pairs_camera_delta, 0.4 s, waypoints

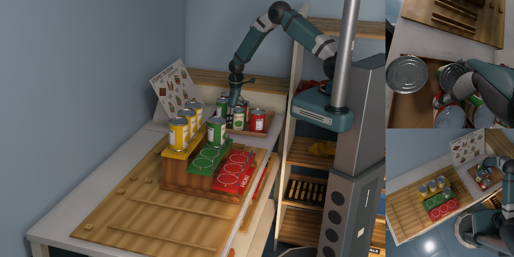R 243 -88 2337, 47 58 67, -63 75 -21, 96, tips 17 3 127, 25 137 105, 4 138 116. Base. Camera 969, 1 -91 -41

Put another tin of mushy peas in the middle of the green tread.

position x=+0 y=-1 z=+0 grip=-34 thumb thumb_x=+6 thumb_y=+49 thumb_z=-5 index index_x=-2 index_y=-15 index_z=+12 middle middle_x=+0 middle_y=-5 middle_z=+2 | base forward=+0 left=+0 turn_left=+0.0
